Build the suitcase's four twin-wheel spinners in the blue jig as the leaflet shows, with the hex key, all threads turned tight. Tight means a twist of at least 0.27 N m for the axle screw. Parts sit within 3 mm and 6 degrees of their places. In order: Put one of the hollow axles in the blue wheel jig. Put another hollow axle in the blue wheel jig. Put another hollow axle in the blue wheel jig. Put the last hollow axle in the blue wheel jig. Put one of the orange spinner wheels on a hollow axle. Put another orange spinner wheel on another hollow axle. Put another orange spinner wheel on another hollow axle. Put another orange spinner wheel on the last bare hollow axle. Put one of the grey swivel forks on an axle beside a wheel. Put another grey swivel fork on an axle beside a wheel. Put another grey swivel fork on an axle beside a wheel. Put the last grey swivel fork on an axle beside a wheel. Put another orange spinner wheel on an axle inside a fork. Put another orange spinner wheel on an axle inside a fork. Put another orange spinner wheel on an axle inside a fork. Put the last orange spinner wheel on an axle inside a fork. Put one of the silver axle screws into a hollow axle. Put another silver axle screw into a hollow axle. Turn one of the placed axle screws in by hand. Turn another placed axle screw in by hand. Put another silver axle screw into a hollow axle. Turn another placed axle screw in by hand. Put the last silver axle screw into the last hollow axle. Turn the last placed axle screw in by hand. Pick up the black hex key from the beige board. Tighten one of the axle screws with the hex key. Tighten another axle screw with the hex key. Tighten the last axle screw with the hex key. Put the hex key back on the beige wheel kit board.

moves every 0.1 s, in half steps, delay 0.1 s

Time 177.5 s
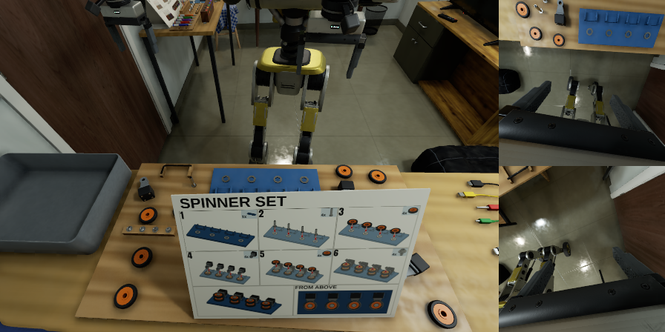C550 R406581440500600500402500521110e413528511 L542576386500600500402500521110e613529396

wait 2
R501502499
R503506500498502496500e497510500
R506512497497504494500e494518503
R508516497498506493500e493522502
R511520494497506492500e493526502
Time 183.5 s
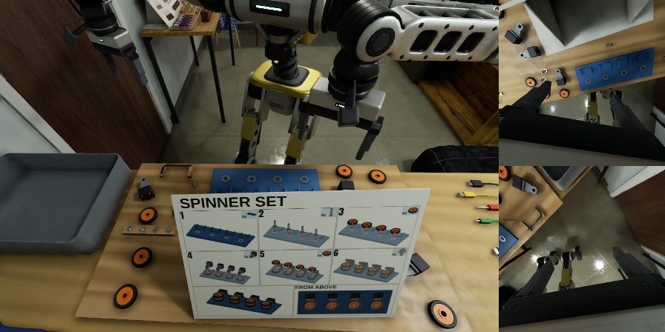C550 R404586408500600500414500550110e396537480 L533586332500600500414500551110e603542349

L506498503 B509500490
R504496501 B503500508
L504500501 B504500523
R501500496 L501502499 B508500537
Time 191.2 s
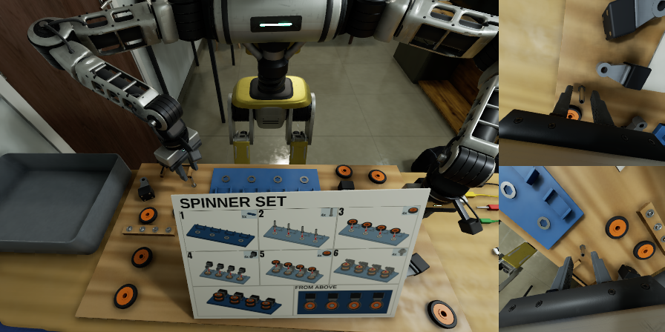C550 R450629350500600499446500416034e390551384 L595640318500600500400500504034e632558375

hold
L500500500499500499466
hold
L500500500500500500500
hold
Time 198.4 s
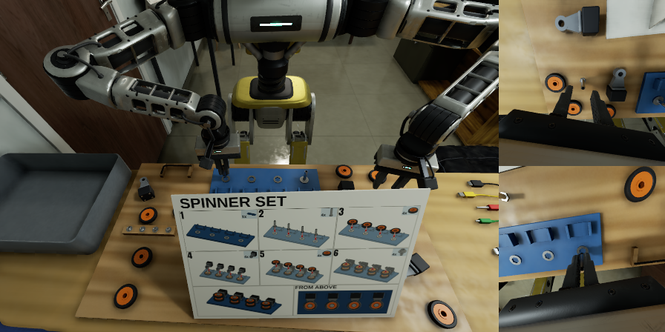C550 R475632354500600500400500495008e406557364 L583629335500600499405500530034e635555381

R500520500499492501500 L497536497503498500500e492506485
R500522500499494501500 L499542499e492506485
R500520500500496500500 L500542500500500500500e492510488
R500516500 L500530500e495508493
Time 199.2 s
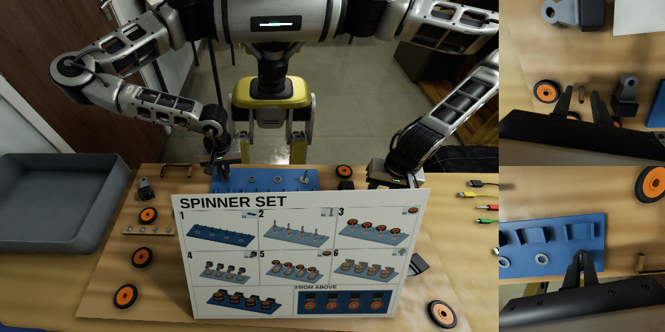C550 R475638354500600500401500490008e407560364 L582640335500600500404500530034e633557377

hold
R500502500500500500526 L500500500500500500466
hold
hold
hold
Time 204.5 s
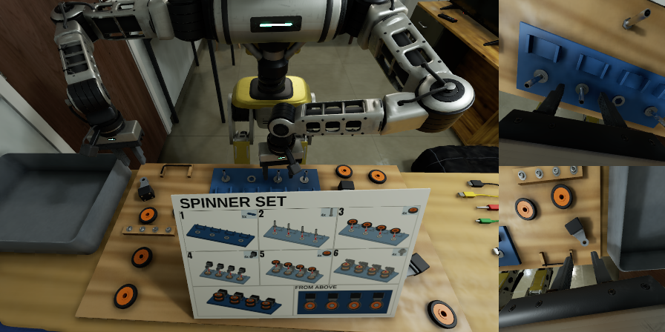C550 R414619354500600500401500490034e383552417 L515638353501600500400501492063e584568342

R596510464500496500500e509492405 L504462501
R614512459499494499500e521490383 L510452504
R623512456e535494371 L524454509500502500500
R626512456500496500500e550498369 L543464513500504500500
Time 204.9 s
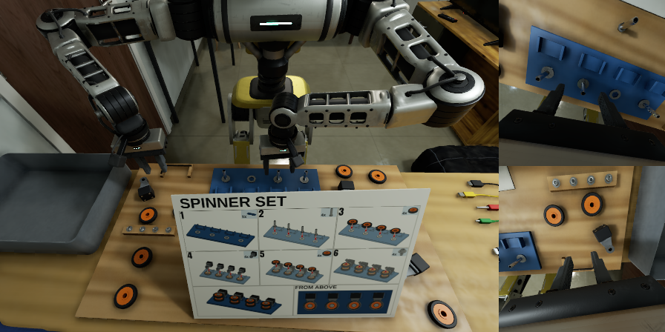C550 R430621348500600500401500488034e385551398 L515631353501600500400501492063e586563342

R626510456500496500500e569500373 L566482517500504500500
R626510456499494499500e578504381 L587500518500506500500
R626512456e586506392 L603512519500506500500
R626512456499496499500 L608516516500506500500
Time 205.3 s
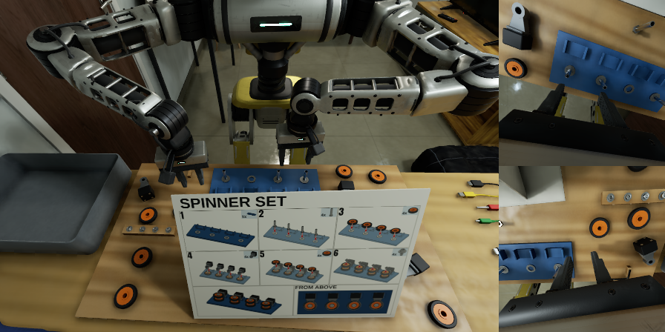C550 R460624337500600500401500484034e399551371 L529626356500600500400500495063e599560346

R626512456500494500500 L609518511500508500500
R624512454500494500500 L609518509501508499500
R619512457499496499500 L599516508501506499500
R606510462499496499500e600508457 L585514508501504499500
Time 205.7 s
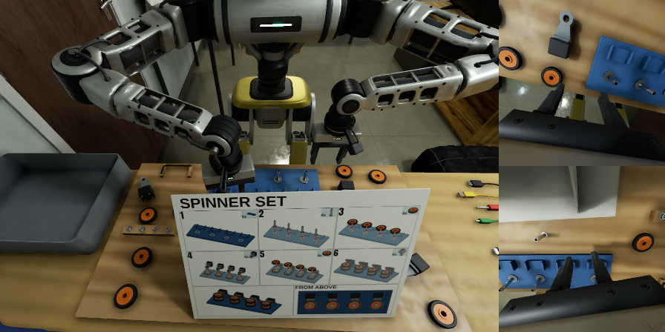C550 R486627328499600500402499481034e421554352 L552629359500600500400500501063e622559362

R582508470499496499500e581506471 L565512506500504500500e545490569
R553504478 L544508503e526490546
R528502488 L521502501
R510502495 L508500500
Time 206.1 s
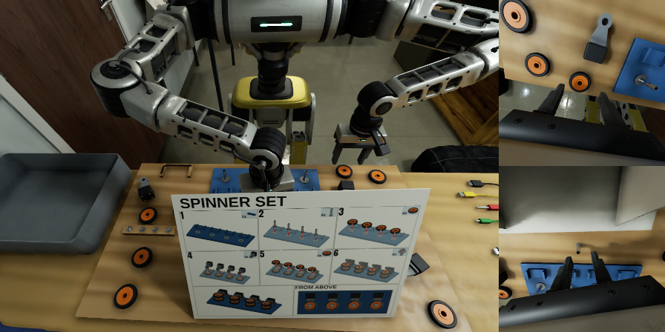C550 R505628321500600500402500479034e439556346 L566632360500600500400500504063e633557378

hold
R500500500
hold
R500502500
R499508501
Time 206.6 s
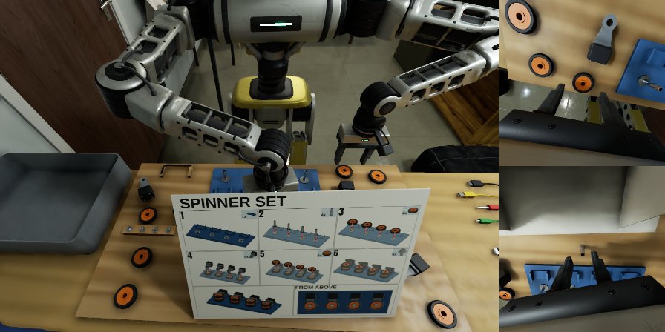C550 R506628321500600499402500479034e440556345 L568632360500600500400500504063e634556379

R497520500500498500500
R497534500
R499542499
R500544500
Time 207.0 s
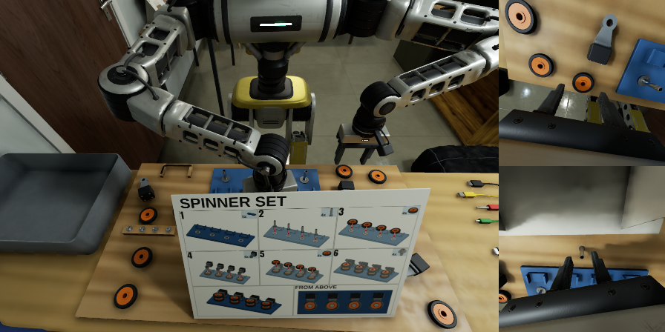C550 R506633321500600500403500478034e440559346 L568632360500600500400500504063e634556379

R500536500
R500522500
R500510500
hold
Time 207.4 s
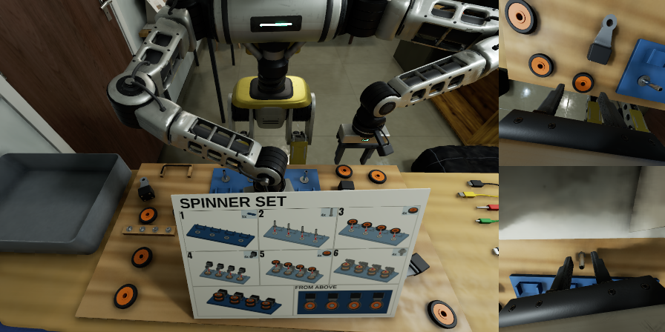C550 R506640321500600500403500478034e442563346 L568632360500600500400500504063e634556379

hold
hold
R500498500500500500466
hold
hold
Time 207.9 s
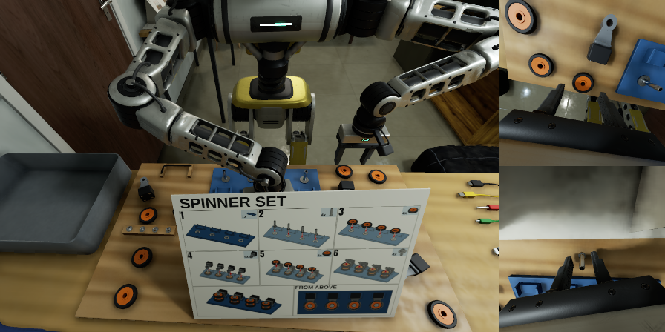C550 R506640321500600499403500478033e442563346 L568632360500600500400500504063e634556379

hold
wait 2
R500496500
R500486500
R497472506
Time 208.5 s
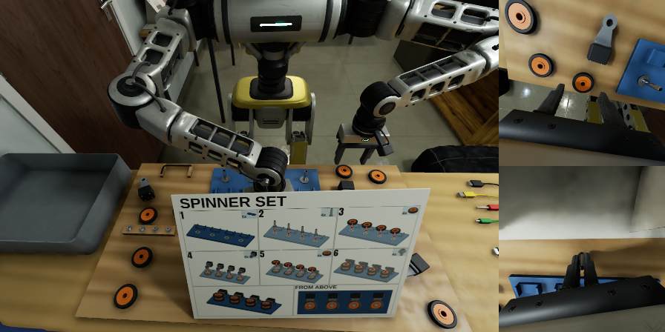C550 R506640321500600499403500478008e442563346 L568632360500600500400500504063e634556379

R495458514501502501500
R487454534501506501500e476470502
R480458560500510500500e463468507
R469472586500516500500e452478513
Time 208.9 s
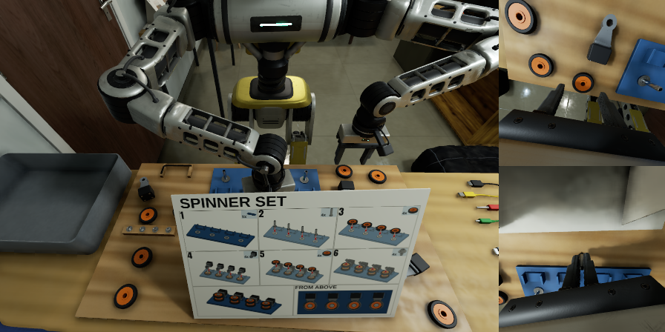C550 R505632324500600500402500479008e438558346 L568632360500600500400500504063e634556379

R464486606501518499500e444490519
R466502605503518500500e454500517
R471510587501516501500
R481514559501510501500
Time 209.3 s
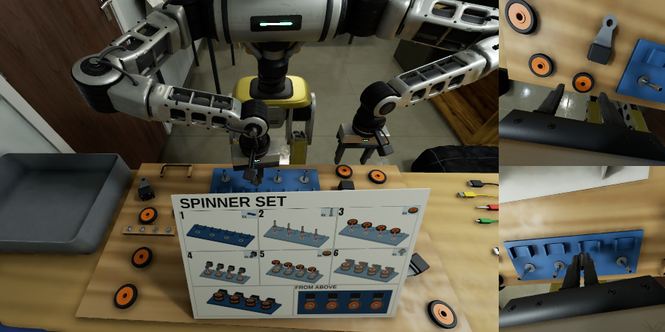C550 R498629345500600499400500491008e428555349 L567632360500600500400500504063e634556379

R490514532
R496512513501502499500
R499506504
hold
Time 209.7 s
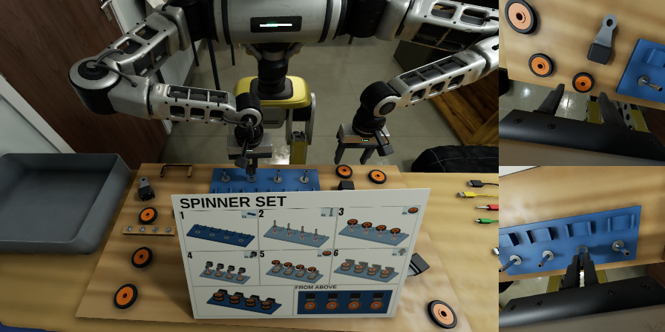C550 R495631353500600500400500496008e425557351 L568632360500600500400500504063e634556379

hold
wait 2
R500504500 L499506499
R500510500 L499512499
R500516500501500501500 L497524500
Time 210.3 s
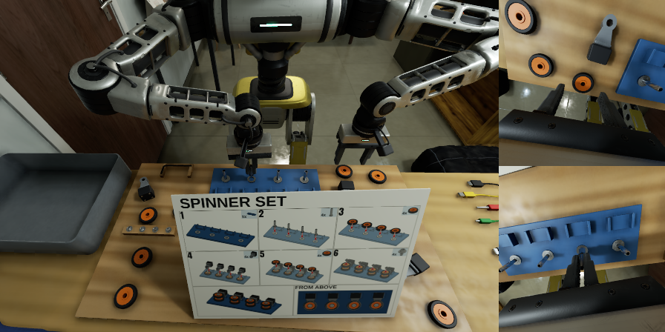C550 R495632353501600500400501497008e425558351 L567632360500600500400500504063e634557379

R499522499 L496536499499502499500
R499524499 L499544499
R499520499 L499544499500500500500
R501514499 L500530500
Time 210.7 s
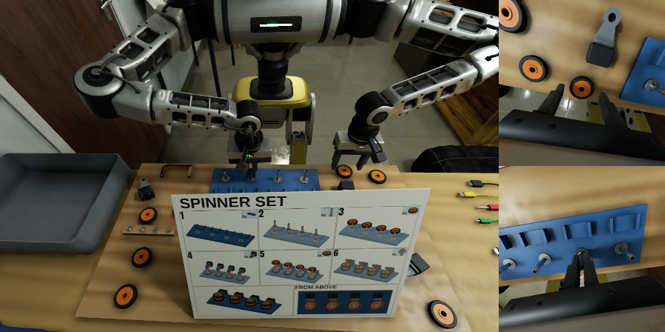C550 R494636353500600501400500497008e425560351 L567639360501600500400501505063e632560376

R503508500 L500516500
R500504500 L500506500
hold
hold
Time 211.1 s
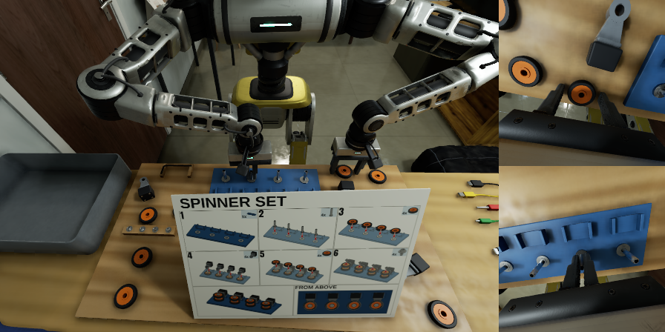C550 R495638353500600501400500496008e426561351 L567644360501600500400501504063e632562375

R500500500
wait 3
R500500500500500500540 L500500500500500500460
R500500500500500500540 L500500500500500500460
R500500500500500500540 L500500500500500500490
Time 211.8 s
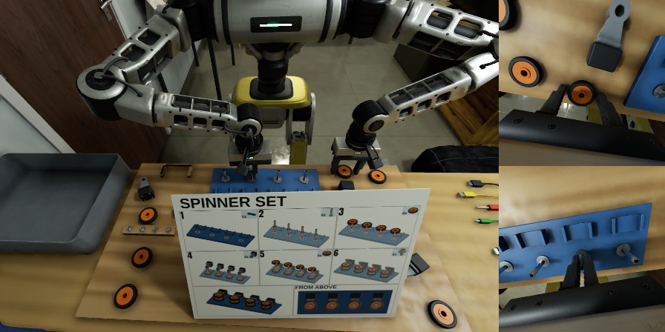C550 R495638353500600501400500497020e426561351 L567644360501600500400501504049e632562375

R500500500500500500516 L500500500500500500490
L500500500500500500490
hold
hold
R500498500 L497494500
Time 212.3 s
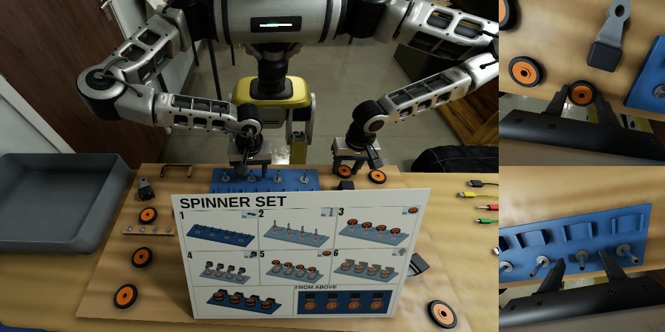C550 R495638353500600501400500497064e426561351 L567644360501600500400501504049e632562375

R500494500 L491484497
R500478500 L471468493
R499460499 L450454489
R488450495 L427442482
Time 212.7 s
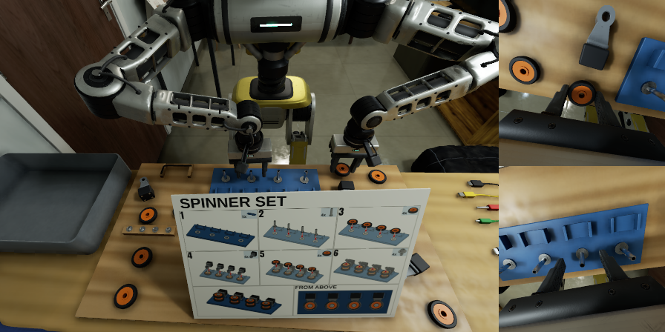C550 R495634353500600501400500497064e425560351 L563639359500600500400500504049e630561373

R474448487 L407438477
R448464477500502500500 L400444476
R424484465500504500500 L406454478e414484425
R403504454500504500500 L427476482
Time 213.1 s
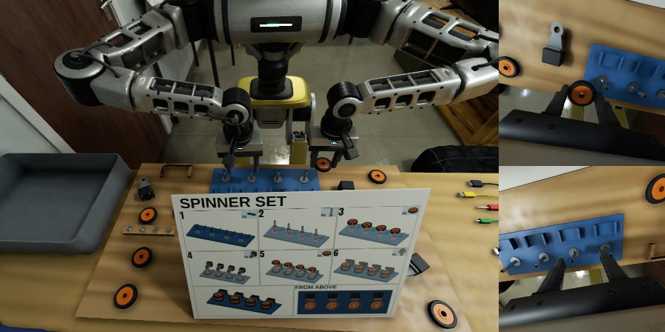C550 R487626349500600500400500498064e419554354 L544627354501600500400501504049e617559357

R392514446499504501500e429494559 L451500488
R386520444499506501500e434494562 L473514494
R386520444500506500500e446498559 L491518497
R393518450500504500500e455498551 L499514499
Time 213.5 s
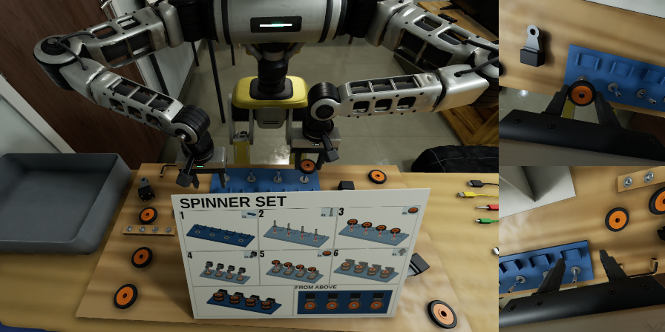C550 R464628338500600500400500501064e403553366 L534626352501600500400501504049e605559349

R408516458499504501500
R434510469
R458506480
R480504489
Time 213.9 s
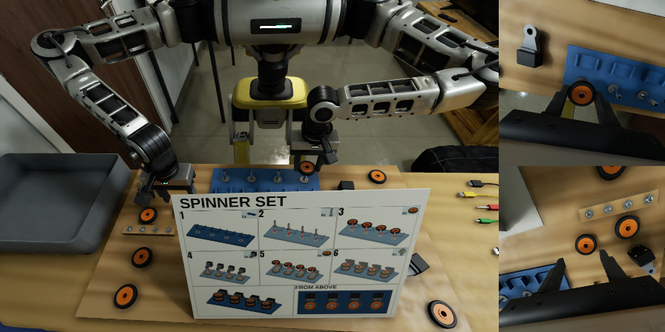C550 R446631330500600500400500504064e396553375 L534628352501600500400501504049e605560349

hold
hold
hold
R500502500500502500500
R500506500 L500502500
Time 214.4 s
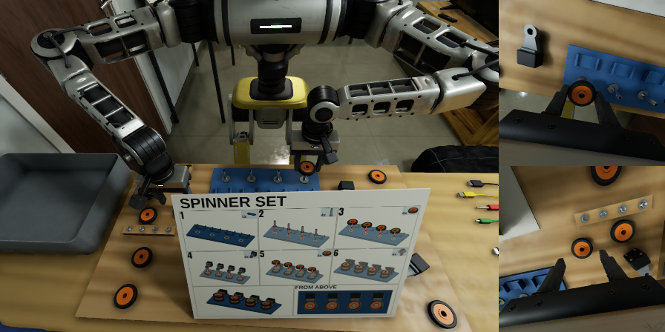C550 R445632329500600500400500504064e395553376 L534628352501600500400501504049e605560349

R499512499 L501504499
R499518499 L501508499
R500524497 L501514501
R501530499 L501522501
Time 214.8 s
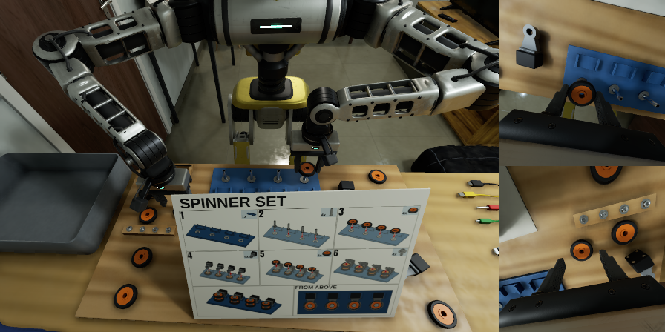C550 R445635329500600500400500504064e396554376 L535629352501600500400501504049e605561349

R500534500 L500532500
R500532500 L499538499
R500526500 L500538500
R500518500 L500534500
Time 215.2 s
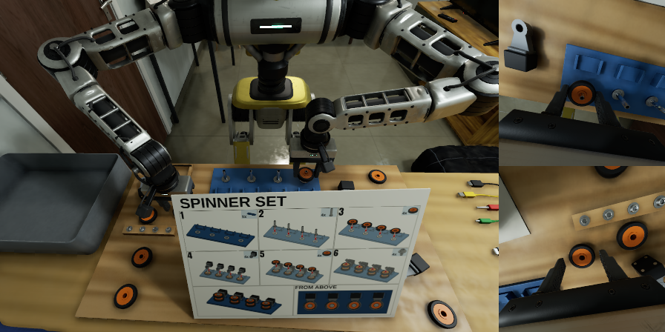C550 R445641329500600500400500504064e397557374 L535636352501600500400501504049e605564349

R500512500 L500522500
R500506500 L500512500
hold
R500500500 L500502500
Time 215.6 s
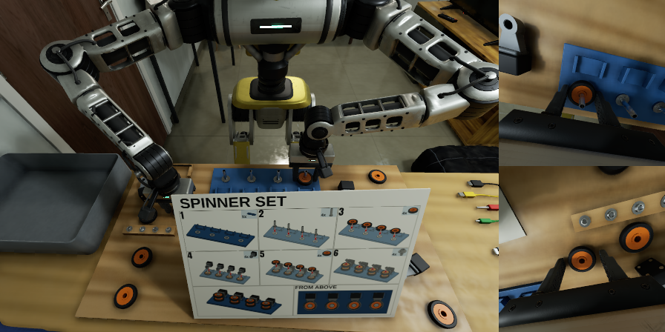C550 R445644328500600500400500504064e397559374 L535640352501600500400501504049e604567350

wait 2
R500500500501500499460 L500502500500500500515
R500500500501500499460
R500500500500500500460
R500500500499500501490
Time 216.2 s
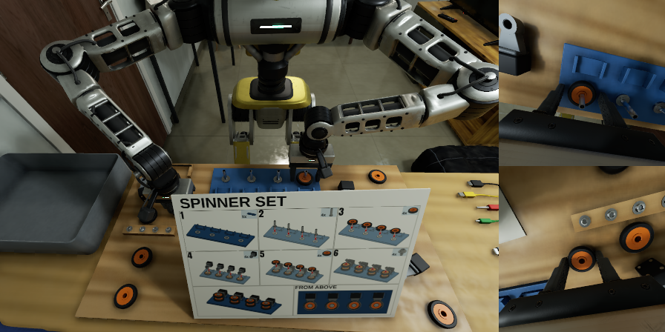C550 R445644328500600500400500505050e397559374 L535640352501600500400501504064e604567350

R503496503500500500490 L500498500
R509492508500500500490 L500494500
R522482518 L500482500
R538472530 L500468500
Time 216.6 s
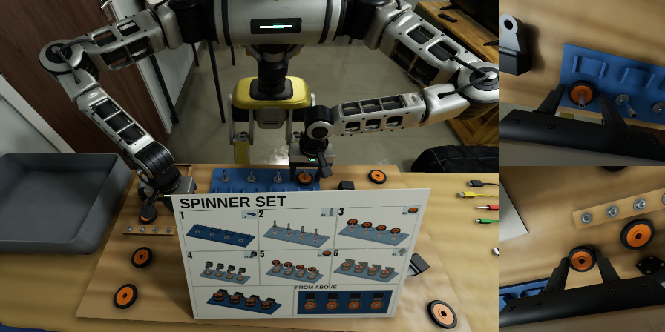C550 R446643330500600500400500505049e397558374 L535639352501600500400501504064e604567350

R553460543e503480494 L503450500
R566450556 L504436498
R573444562 L516438501
R575444564 L535452503
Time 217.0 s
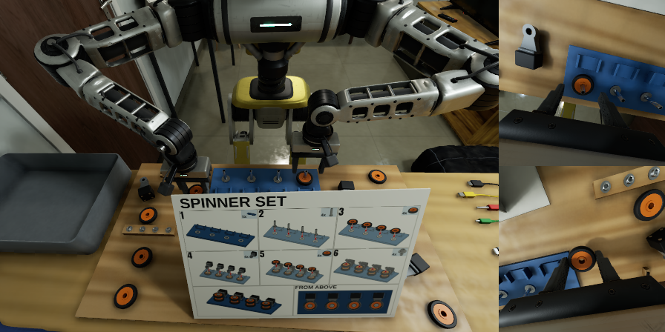C550 R458633340500600499400500505049e398555373 L535628352500600499400500504064e606561350

R569452558 L562472503
R560468550 L588496502
R545488539 L608514504
R531506526 L616522507
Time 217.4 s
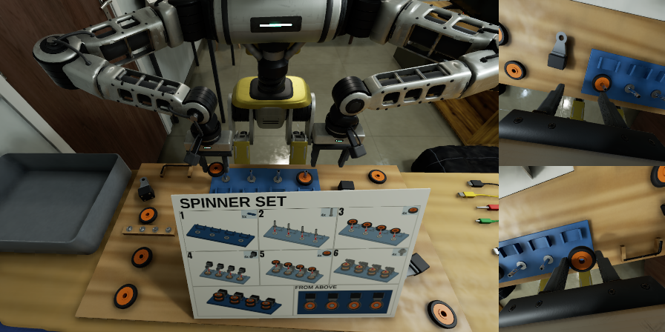C550 R472625351500600499400500505049e402553367 L550624352500600500400500504064e618557358

R518514513 L619526507
R507516507501498499500 L619526504500500500500
R501514501 L612524506
R500508500500500500500 L599522505
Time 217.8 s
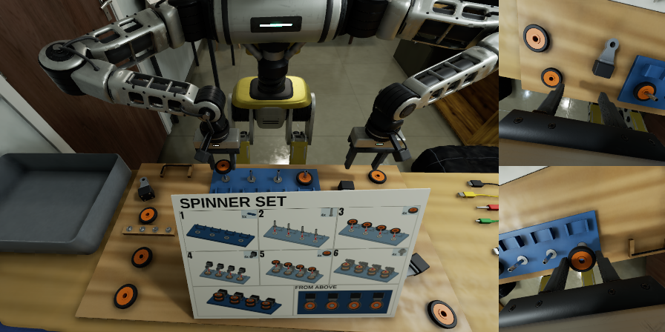C550 R475627354500600500400500504049e405555364 L576629353500600500400500504064e636556383

L575518504
L550512502
L527506500
L511502500
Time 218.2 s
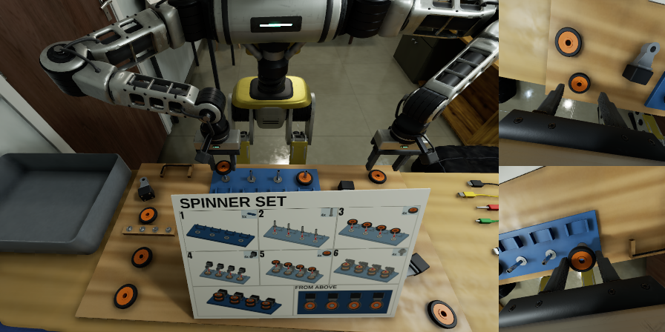C550 R475628354500600500400500504049e406555364 L590633354500600500400500504064e641555399

hold
hold
L500502500
R499502499 L499508499
R499506499 L500518500
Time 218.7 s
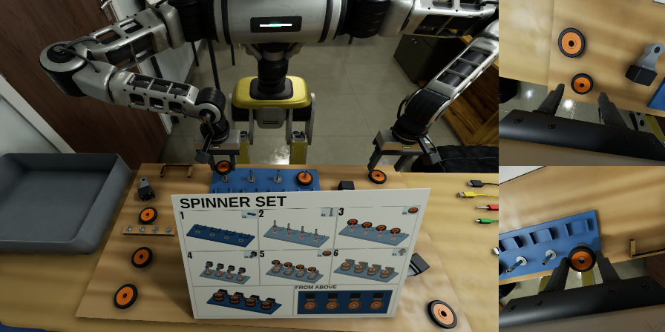C550 R475628354500600500400500504049e406555364 L591633354500600500400500504064e641554400

R499514501499500501500 L500526500
R500526500e505504494 L500532500
R500536500e504512496 L500534500
R500542500e506520497 L500530500500498500500
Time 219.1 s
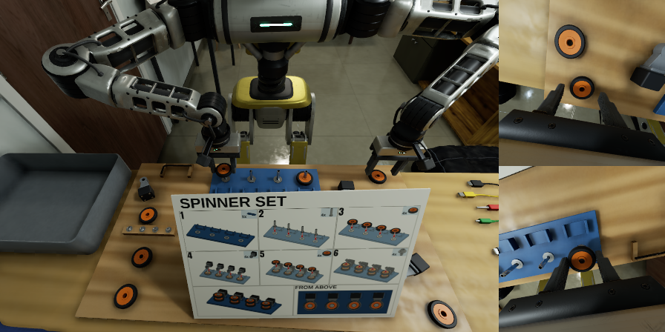C550 R475632354499600499400499504049e406556364 L591639354500600500400500504064e641555398

R499544501 L499524501
R500532500 L500514500500500500500
R500518500 L500508500
hold
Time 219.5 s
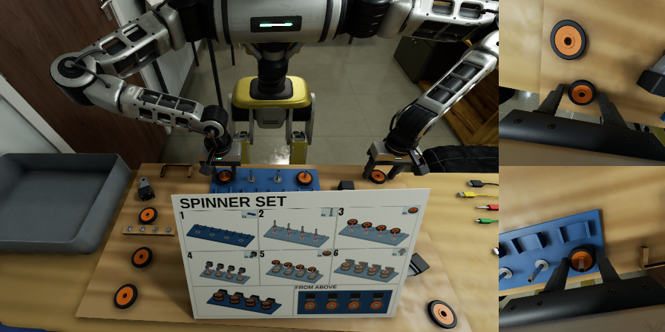C550 R474640354499600500400499504049e407560363 L590643354500600500400500504064e640557396

R501502499
hold
R500500500
R500500500500500500515 L500500500500500500460
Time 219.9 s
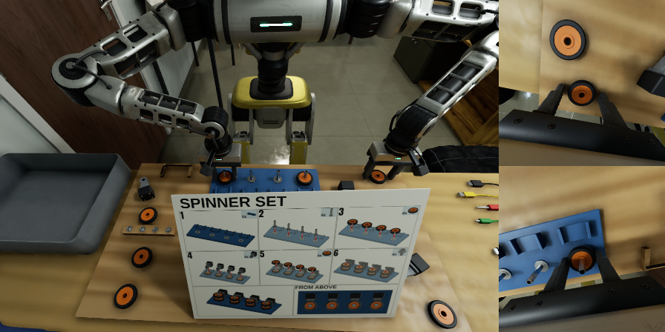C550 R475640354499600499400499504049e408561363 L590643354500600500400500504064e640557395

L500500500500500500460
L500500500500500500460
L500500500500500500490
L500498500500500500490
R500498500 L499490499500500500490
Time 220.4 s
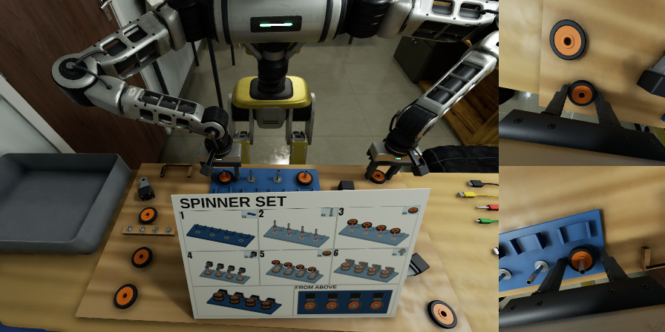C550 R475640354499600499400499504064e408561363 L590643354500600500400500504049e640557395

R500494500 L494480500
R500486500 L477468501
R499478499 L456460503
R494470495 L424458503e484496441
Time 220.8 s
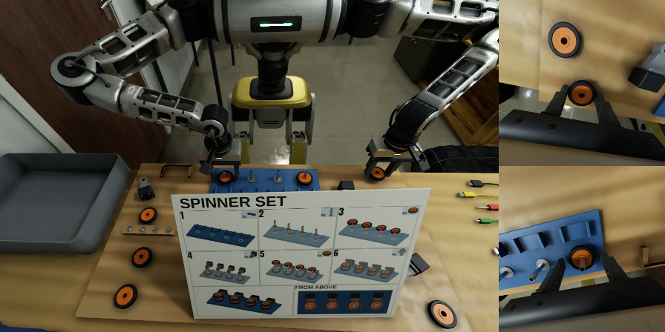C550 R475638354499600499400499504064e407560363 L587638354500600500400500504049e640556396

R491466489 L398462504
R483466474 L381468502
R473472461 L373472502
R460484446 L370474499
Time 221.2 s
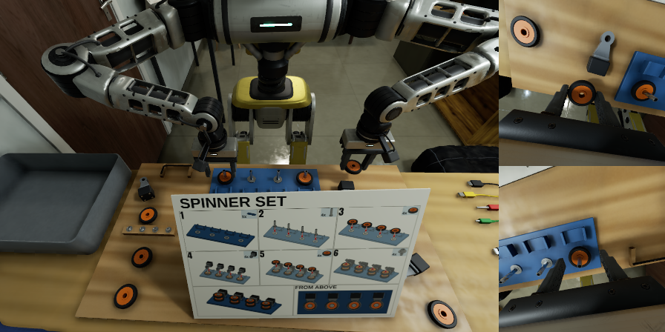C550 R472631350499600499400499504064e405556365 L565631355501600500400501504049e634557378

R449494437 L370474497e395504384
R441500437 L370472494e381498396
R431502445 L371472492
R422504455 L378480493
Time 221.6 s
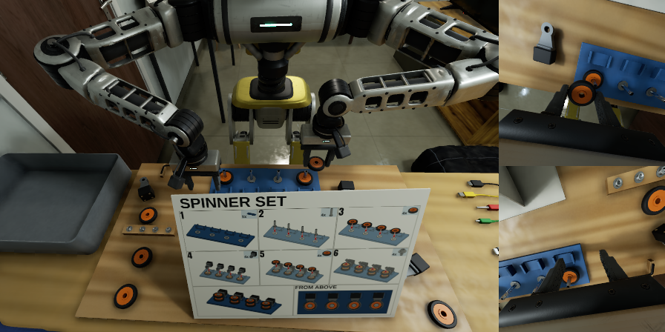C550 R461630337499600500400499504064e401554369 L538625354501600500400501504049e612558353

R417504464500500500500e470490538 L391490494
R411504472 L416506496
R408502475 L445518498
R410504479 L473524497
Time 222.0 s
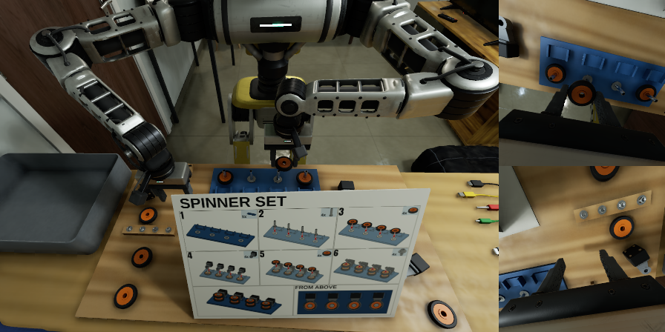C550 R442631330500600500400500504064e395553377 L517624353501600500400501504049e589560342

R416504482500500500500 L491522497
R427504484 L500514500
R443502488
R461502492
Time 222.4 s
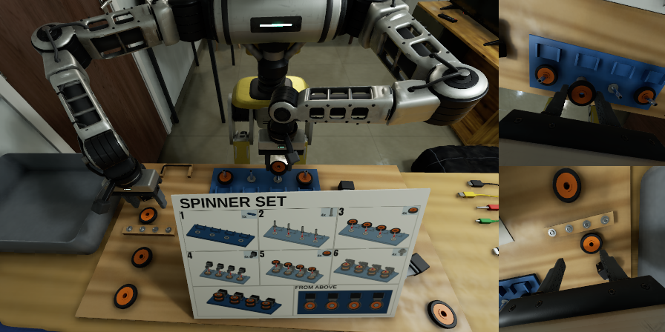C550 R426632326500600500400500504064e390553384 L514628353500600500400500504049e585562341

R479500494
R490500496
hold
hold
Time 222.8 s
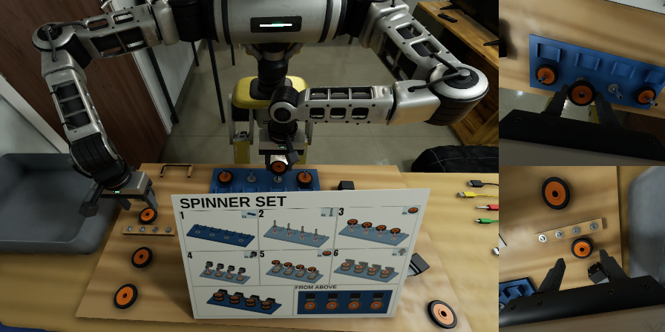C550 R421632325500600500400500504064e390554386 L515628353500600500400500504049e585562341

hold
R500504500
R500508500 L500502497
R500518500 L500506497
R499526499 L500514500
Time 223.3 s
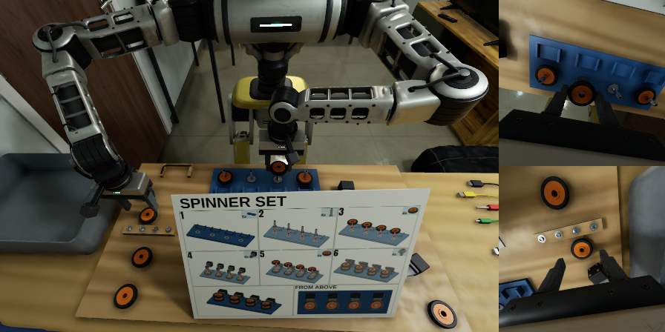C550 R421633325500600500400500504064e390554386 L515628352500600500400500504049e585562341

R500536497e507504487 L500526500
R500538497 L500536500
R501534499 L500542500
R499528501 L500544500
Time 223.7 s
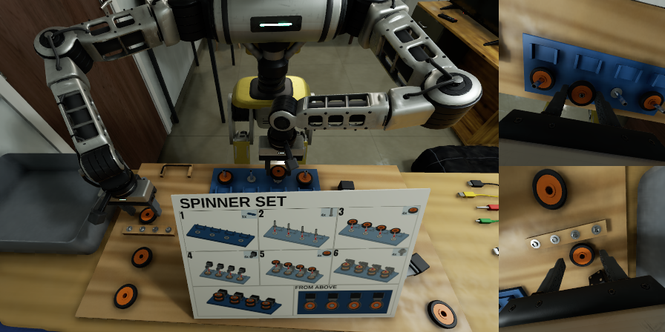C550 R421640325500600500400500504064e391555383 L515634352500600500400500504049e585565342

R500518500 L500534500
R500510500 L500518500
L500508500
R500500500
